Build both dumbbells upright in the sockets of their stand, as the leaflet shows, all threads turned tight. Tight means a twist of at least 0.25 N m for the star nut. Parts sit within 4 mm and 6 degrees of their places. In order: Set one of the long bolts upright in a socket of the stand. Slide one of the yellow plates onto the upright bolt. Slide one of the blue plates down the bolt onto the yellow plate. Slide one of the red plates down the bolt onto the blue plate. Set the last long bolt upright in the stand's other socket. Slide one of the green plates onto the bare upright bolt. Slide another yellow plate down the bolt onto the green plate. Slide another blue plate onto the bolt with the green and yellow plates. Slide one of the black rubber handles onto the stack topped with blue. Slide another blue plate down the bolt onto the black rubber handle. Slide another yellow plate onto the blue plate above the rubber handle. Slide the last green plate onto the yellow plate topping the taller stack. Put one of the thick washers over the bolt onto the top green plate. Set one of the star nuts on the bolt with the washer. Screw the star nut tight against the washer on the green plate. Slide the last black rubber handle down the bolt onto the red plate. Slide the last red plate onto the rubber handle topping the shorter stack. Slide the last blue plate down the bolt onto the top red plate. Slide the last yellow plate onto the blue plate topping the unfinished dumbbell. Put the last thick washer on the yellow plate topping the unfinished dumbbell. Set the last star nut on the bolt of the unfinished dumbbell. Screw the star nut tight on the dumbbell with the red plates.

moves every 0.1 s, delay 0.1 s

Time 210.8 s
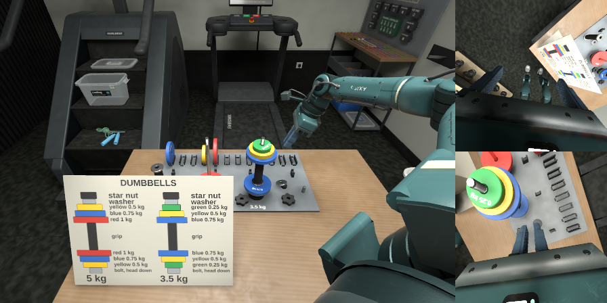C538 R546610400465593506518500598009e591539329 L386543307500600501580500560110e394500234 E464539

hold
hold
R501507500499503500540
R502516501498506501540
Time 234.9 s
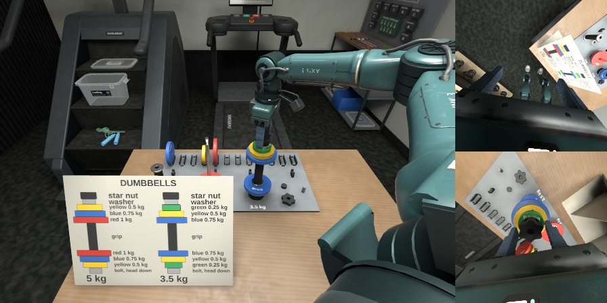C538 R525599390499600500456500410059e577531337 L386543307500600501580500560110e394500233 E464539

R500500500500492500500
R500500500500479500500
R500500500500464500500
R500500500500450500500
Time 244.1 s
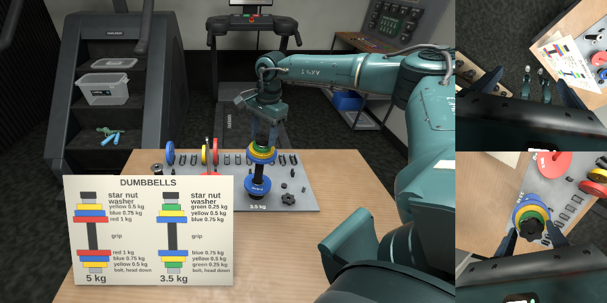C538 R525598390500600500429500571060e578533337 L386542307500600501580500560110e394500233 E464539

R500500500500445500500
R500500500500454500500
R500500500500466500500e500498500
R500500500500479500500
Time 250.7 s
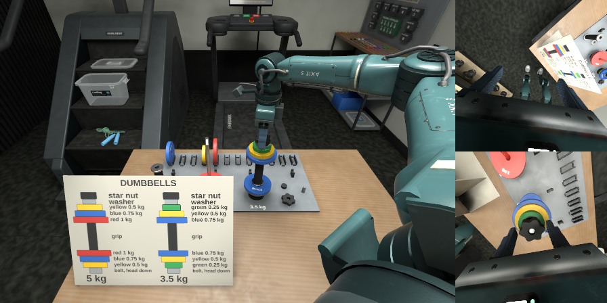C538 R525599390500600500511500599060e578534337 L386543307500600501580500560110e394500233 E464539

R500500500500437501500
R500500500500438501500
R500500500499439500500
R500500500500443500500e498497501
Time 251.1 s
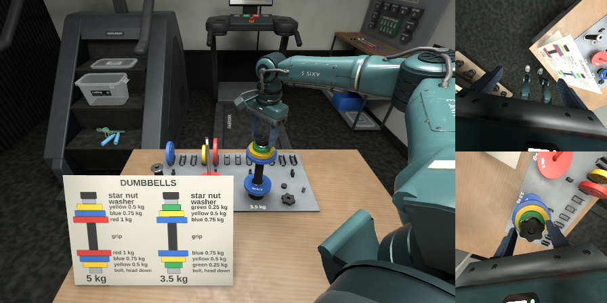C538 R525599390499600500429499571060e578534337 L386543307500600501580500560110e394500233 E464539

R500500500500449500500
R500500500500460500500
R500500500500472500500
R500500500500485500500
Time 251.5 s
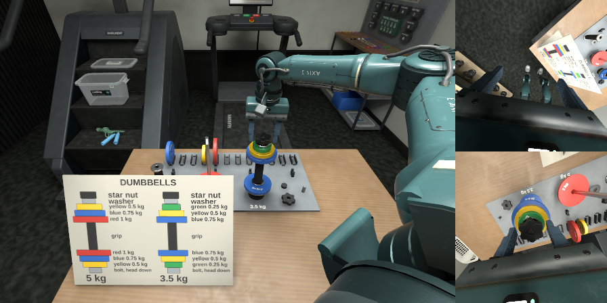C538 R525599390499600500400499506060e578534337 L386542307500600501580500560110e394500233 E464539

R500500500
hold
hold
R500500500500500500460
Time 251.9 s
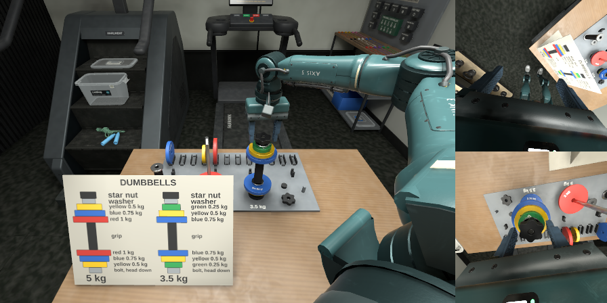C538 R525599390499600500400499492060e578534337 L386542307500600501580500560110e394500233 E464539

R500500500500500500460
R500500500500500500460
R500500500500501500460
R500500500500500500490
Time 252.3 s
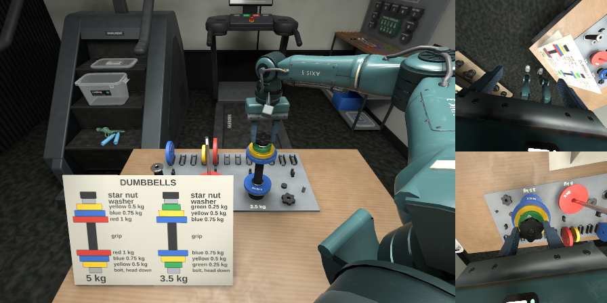C538 R525599390499600500400499493048e578534337 L386542307500600501580500560110e394500233 E464539

R500500500500500500490
R500500500500507500490
R500500500500521500500
R500500500500536500500
R500500500500550500500
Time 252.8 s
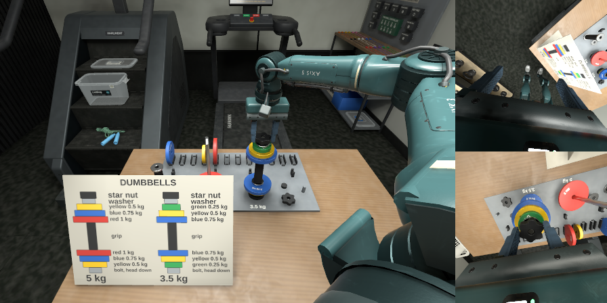C538 R525599390499600500400499505048e578534337 L386542307500600501580500560110e394500233 E464539

R500500500500559500500
R500500500500562500500e500498500
R500500500500562499500
R500500500500562499500
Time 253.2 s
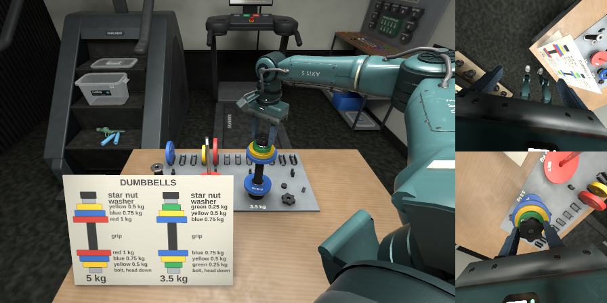C538 R525599390499600500434499575048e578534337 L386543307500600501580500560110e394500233 E464539

R501500500500562499500e499497500
R501500500500562499500
R501500499500562499500
R501500499500563499500
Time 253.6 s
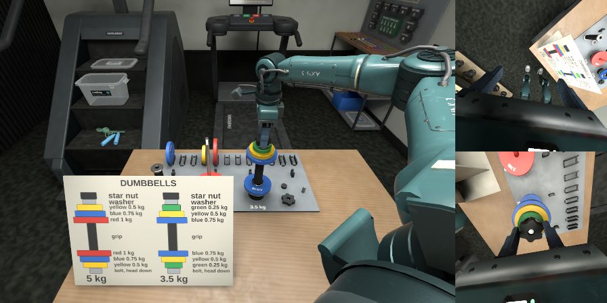C538 R525599390499600500516500599048e578534337 L386543307500600501580500560110e394500233 E464539

R501500499500563499500
R500500499500562499500e499497500
R500500499500562499500
R500500499500562499500
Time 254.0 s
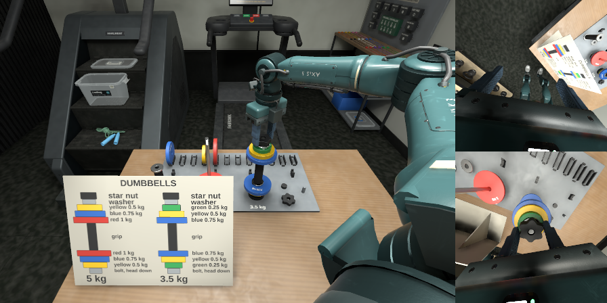C538 R525599390499600500587501549048e578534337 L386543307500600501580500560110e394500233 E464539

R501500500500562499500e499498500
R501500500500562499500
R500500499500562499500
R500500499500562499500e498497501
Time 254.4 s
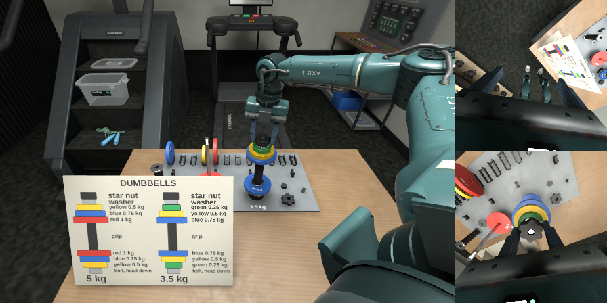C538 R525599390499600500593501463048e578533337 L386543307500600500580500560110e394500233 E464539

R500500499500562499500
R500500500499562499500
R500500499499560499500
R500500499499555499500e498496500
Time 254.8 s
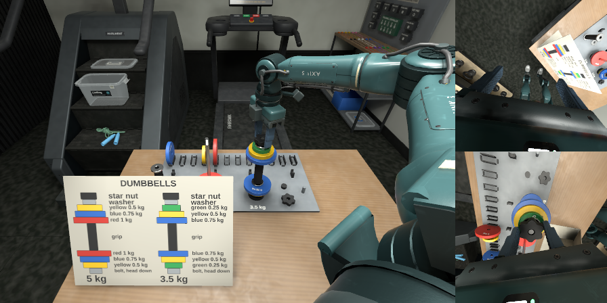C538 R525600390499600501529501404048e578533337 L386543307500600501580500560110e394500233 E464539

R500500499499546499500
R500500499499535499500
R500500499499522500500
R500500499499510500500
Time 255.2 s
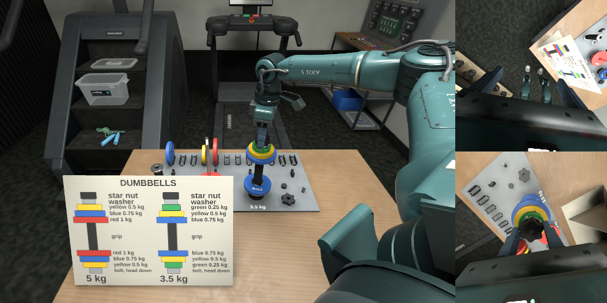C538 R525599390500600501464501407048e577531337 L386543307500600501580500560110e394500233 E464539

hold
hold
hold
R500500500499500500512
hold
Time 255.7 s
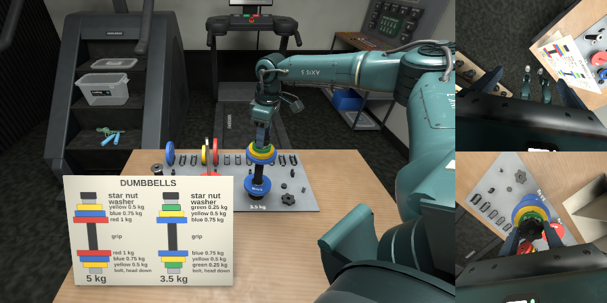C538 R525599390500600501456500410048e578531337 L386543307500600501580500560110e394500233 E464539

hold
hold
R500500500500493500500
R500500500500480500500
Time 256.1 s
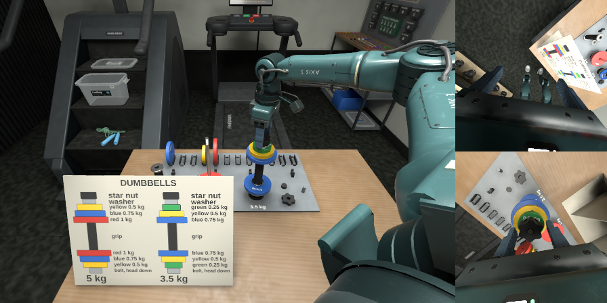C538 R525599390499600500456500410060e577531337 L386543307500600501580500560110e394500233 E464539

R500500500500464500500
R500500500500449500500
R500500500500441500500e500499500
R500500500499438500500
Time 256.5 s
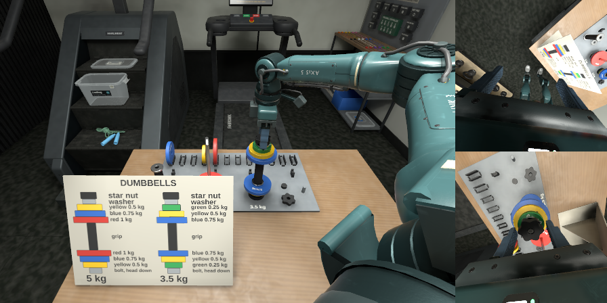C538 R525599390500600500502500400060e578532337 L386543307500600501580500560110e394500233 E464539

R500499500499438500500
R500501500500438500500
R500500500500438501500
R500500500500438501500e500499500
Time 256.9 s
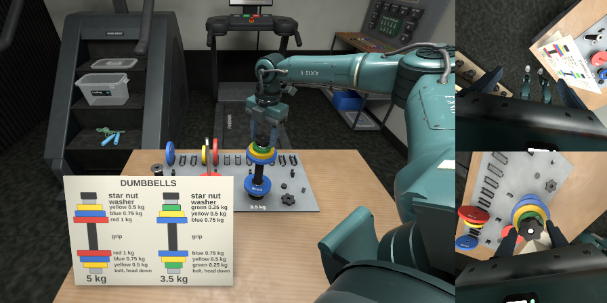C538 R525599390500600500579500438060e578533337 L386543307500600501580500560110e394500233 E464539

R500500500500438500500
R499499500500438500500
R500500500499438500500
R501500500499438500500
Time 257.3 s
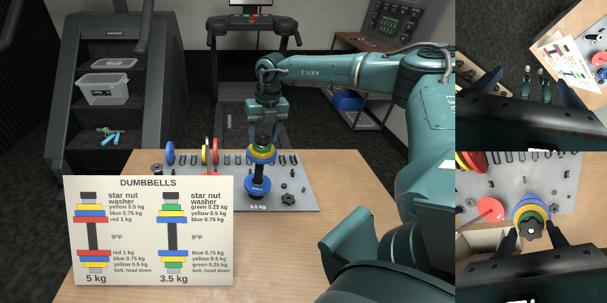C538 R525599390500600500597500523060e578533337 L386543307500600501580500560110e394500233 E464539

R500500500500438500500
R500500500500438501500e500498500
R500500500500438501500
R500500500500438500500
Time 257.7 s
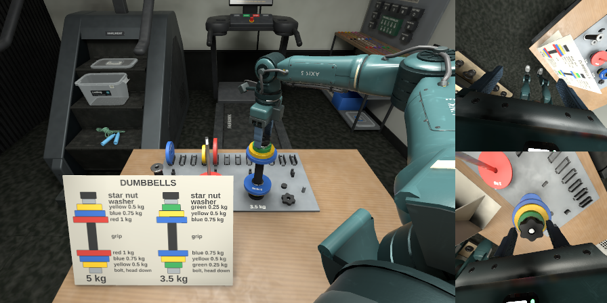C538 R525599390500600500544500590060e578533337 L386543307500600501580500560110e394500233 E464539

R500501500500438500500
R500500500499438500500
R500500500499438500500
R500500500500438500500e499500501
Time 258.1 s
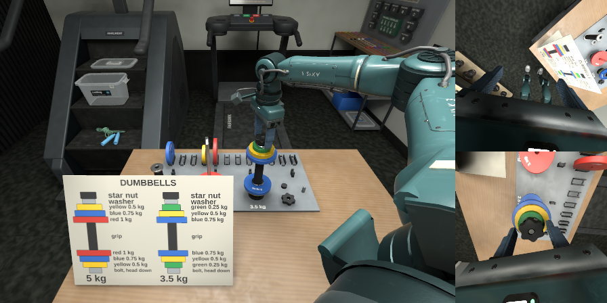C538 R525599390499600500457500590060e578534337 L386543307500600501580500560110e394500233 E464539

R500500500500440500500
R500500500500445500500
R500500500499455500500
R500500500499466500500
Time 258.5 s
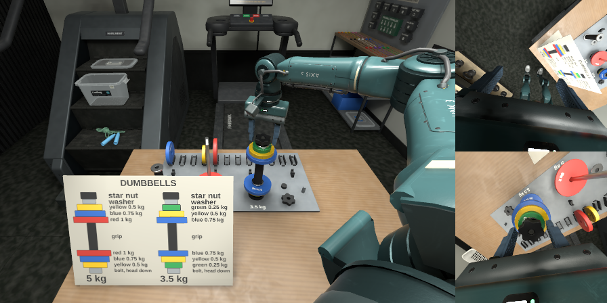C538 R525599390500600500404500527060e578535337 L386543307500600501580500560110e394500233 E464539

R500500500500479500500
R500500500500491500500
R500500500500498500500
hold
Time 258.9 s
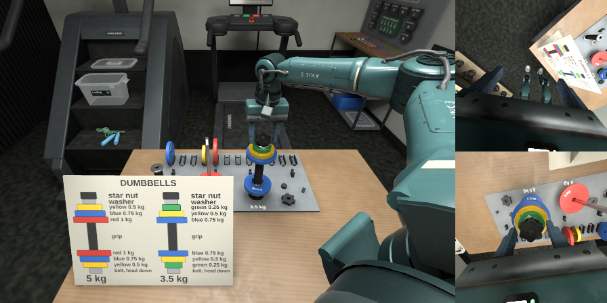C538 R525599390500600500400500494060e578535337 L386543307500600501580500560110e394500233 E464539

hold
R500500500500500500460
R500500500500500500460
R500500500500500500460
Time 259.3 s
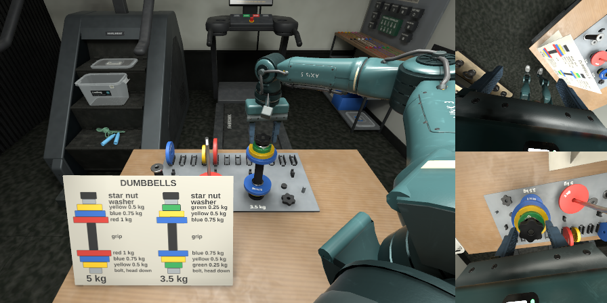C538 R525599390500600500400500493053e578535337 L386543307500600501580500560110e394500233 E464539

R500500500500500500460
R500500500500500500490
R500500500500500500490
R500500500500507500490e499495500
R500500500500520500500
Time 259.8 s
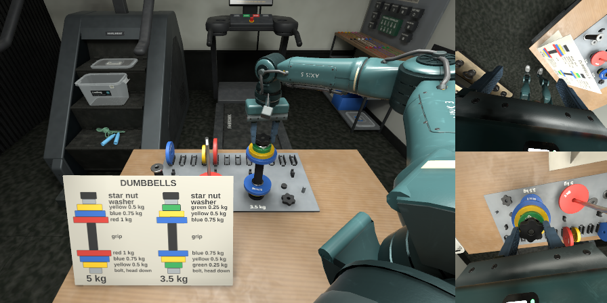C538 R525599390500600500400500494048e578535337 L386543307500600501580500560110e394500233 E464539

R500500500500536500500
R500500500500551500500
R500500500501559500500
R500500500501562499500
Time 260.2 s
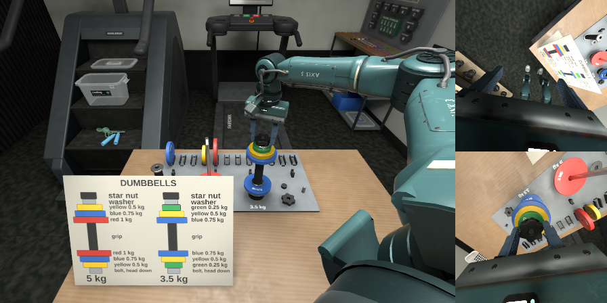C538 R525599390499600500413499549048e578534337 L386543307500600501580500560110e394500233 E464539

R500500500500562499500e499498500
R501500500500562499500
R501500500500562499500
R501500500500562499500e498497501
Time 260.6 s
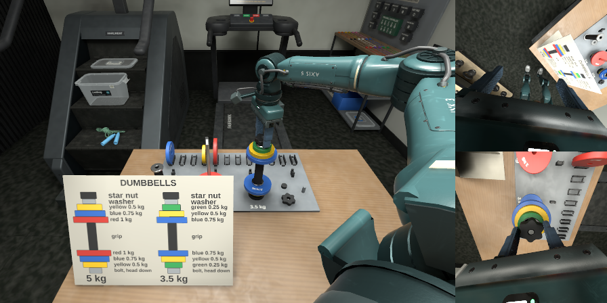C538 R525599390499600500484500599048e578534337 L386543307500600500580500560110e394500233 E464539

R501500499500563499500
R501500499500563499500
R501500499500562499500
R501500499500562499500
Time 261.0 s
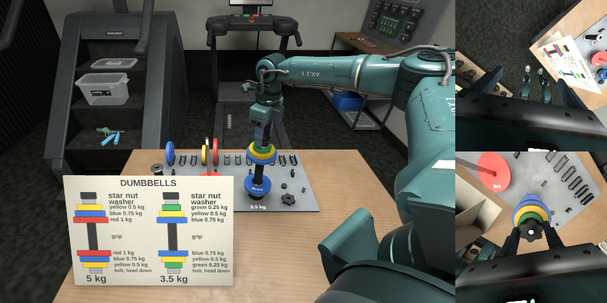C538 R525600390499600500567501574048e578534337 L386543307500600501580500560110e394500233 E464539

R500500499500562499500e499497500
R500500499500562499500
R500500499500555499500
R500500499500544499500
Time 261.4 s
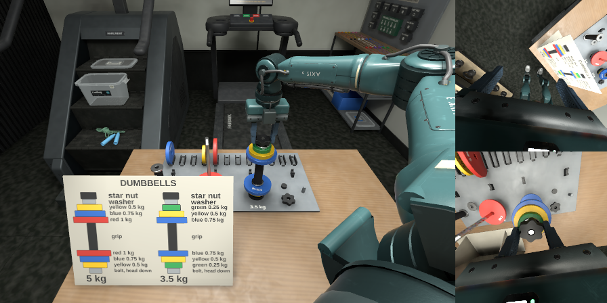C538 R525600390499600501600501495048e578533337 L386543307500600501580500560110e394500233 E464539

R500500500499533499500
R500500500499524499500e497497501
R500500499499520499500
R500500499500519499500
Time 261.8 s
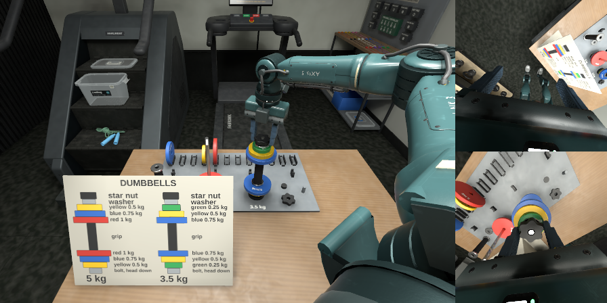C538 R525600390499600500588501453048e578533337 L386543307500600501580500560110e394500233 E464539

R501500499500519499500
R501500499499519499500
R500500499499520499500
R500500499499520499500
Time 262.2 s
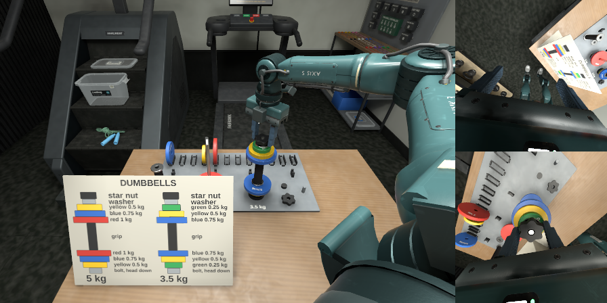C538 R525600390499600501571501430048e578533337 L386543307500600501580500560110e394500233 E464539

R500500499499519499500
R500500499499519499500
R500500499499519499500
R500500499499520499500e497496501
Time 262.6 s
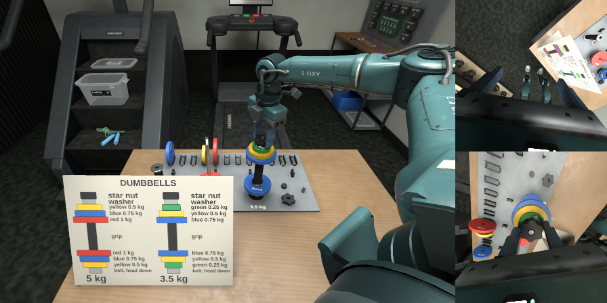C538 R525600390499600501550501413048e578533337 L386543307500600501580500560110e394500233 E464539

R500500499499517499500
R500500499499512499500
R500500499499509499500
R500500499499508500500
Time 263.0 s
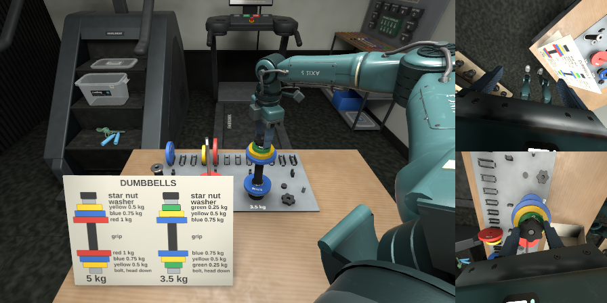C538 R525600390499600501531501405048e578532337 L386543307500600501580500560110e394500233 E464539

R500500499499508500500
R500500499499508500500
R500500499499507500500
R500500499499507500500
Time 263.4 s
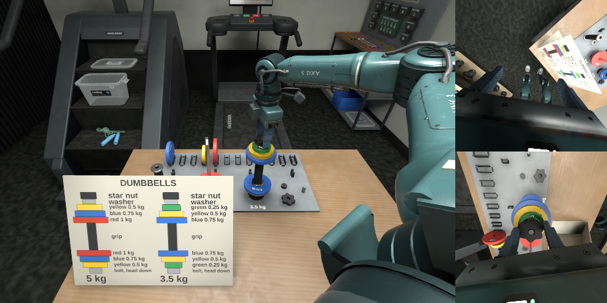C538 R525600390499600501522501403048e578532337 L386543307500600501580500560110e394500233 E464539

R500500500500499500500
hold
hold
hold
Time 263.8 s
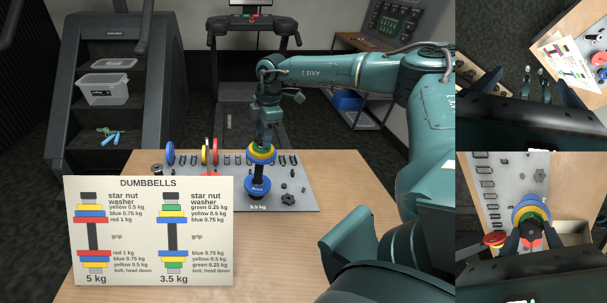C538 R525600390499600501522501402048e578532337 L386543307500600501580500560110e394500233 E464539

hold
R500500500500502500500
R500500500500504500500
R500500500500504500500
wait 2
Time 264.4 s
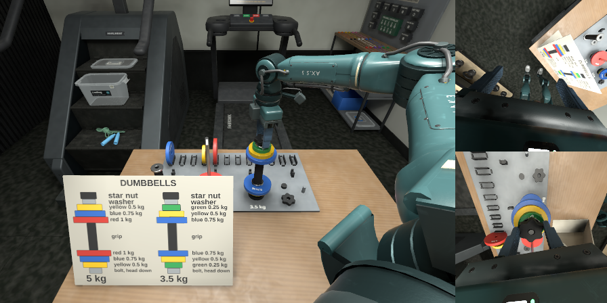C538 R525600390499600500519501402048e578532337 L386543307500600501580500560110e394500233 E464539

hold
hold
R499500500500506500500
R499500500500510500500
R500500499500509500500
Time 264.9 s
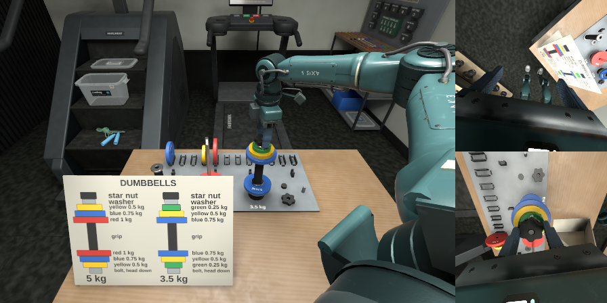C538 R525600390499600500515501401048e578532337 L386543307500600501580500560110e394500233 E464539

hold
R500500500
hold
hold
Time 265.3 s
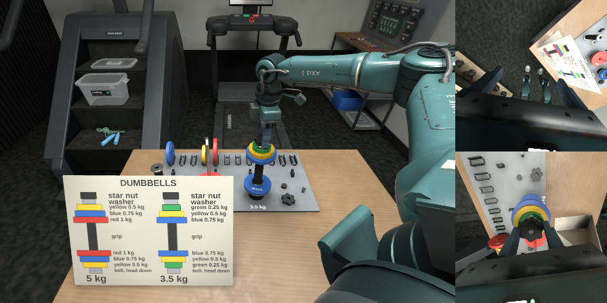C538 R525600390499600501511501401048e578532337 L386543307500600501580500560110e394500233 E464539

R500500499500501500516
hold
hold
hold
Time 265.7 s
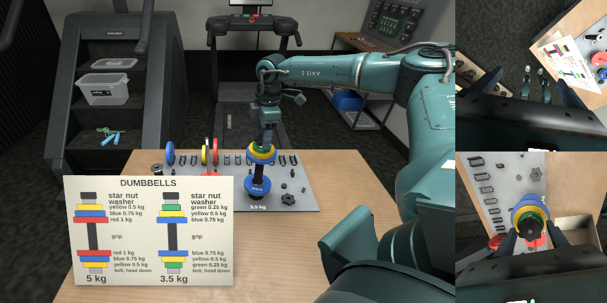C538 R525600390499600501510501401064e578532337 L386543307500600501580500560110e394500233 E464539

hold
hold
R499498500
R499491500
R499481500
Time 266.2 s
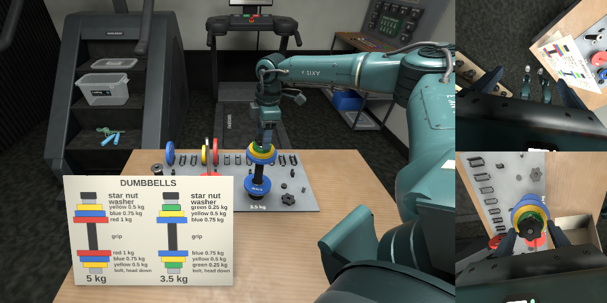C538 R525599390499600500510501400064e578532337 L386543307500600501580500560110e394500233 E464539

R498469497497495504500
R496461492494489509500
R499465485491483514500
R503474478488478517500
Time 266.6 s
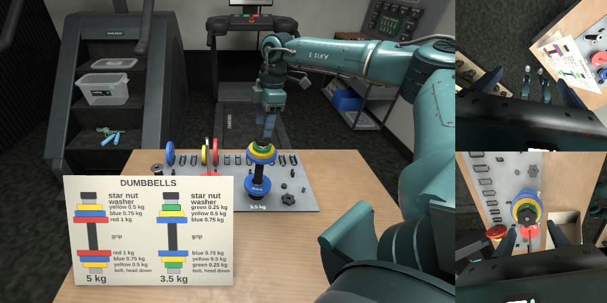C538 R524586387491599495520497402064e580530336 L386543307500600501580500560110e394500233 E464539

R511487472487476519500
R517497469487476519500
R522506467487476519500
R524510468487476519500
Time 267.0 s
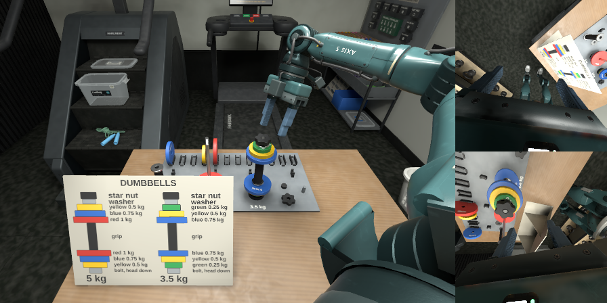C538 R529581375471591471554490416064e588533331 L386543307500600501580500560110e394500233 E464539

R524512470486476519500
R522511474487477518500
R517508481489479516500
R512504487491484513500
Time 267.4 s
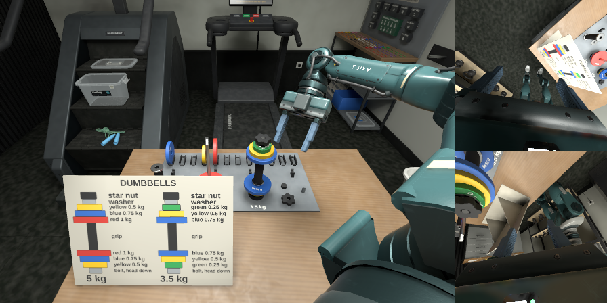C538 R539586364464574444581495441064e592538328 L386543307500600501580500560110e394500233 E464539

R505502494495491507500
R502501498498496502500
hold
R500500500500500500500
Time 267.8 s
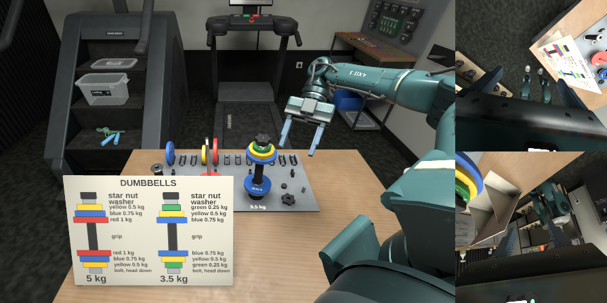C538 R541587362465567435587499452064e591539329 L386543307500600501580500560110e394500233 E464539

hold
B500501499
B501503498
B502505497
B503507496
B504510495
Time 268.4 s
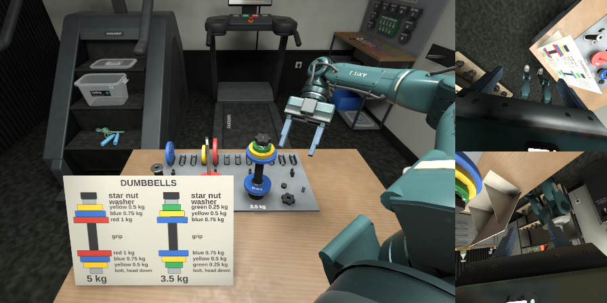C538 R541587362464567435587499451064e591539329 L386543307500600501580500560110e393500233 E464539

B505512494
B506514492
B506515491
B507518490
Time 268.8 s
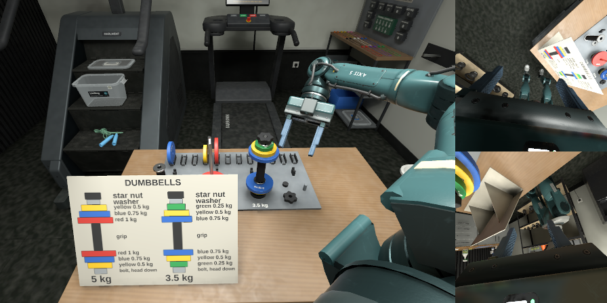C538 R541587362464567435587499451064e591539329 L386543307500600501580500560110e394500233 E464539

B508520489
B509522488
B509523487
B510525486
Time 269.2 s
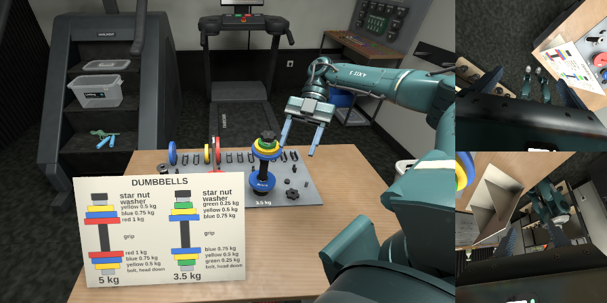C538 R541587362464567435587499451064e591539329 L386543307500600501580500560110e394500233 E464539

B511527484
B512529483
B512530483
B513531483
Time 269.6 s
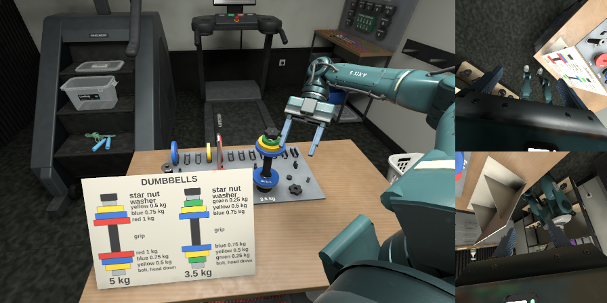C538 R541587362464567435587499451064e591539329 L386543307500600501580500560110e394500233 E464539

B514533482
B514534480
B514535479
B515536479
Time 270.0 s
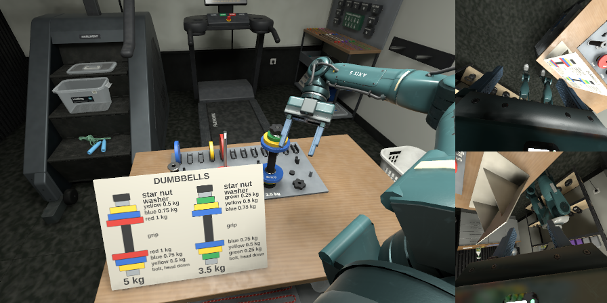C538 R541587362464567435587499451064e591539329 L386543307500600500580500560110e394500233 E464539

B516538479
B516539478
B516540478
B517540477
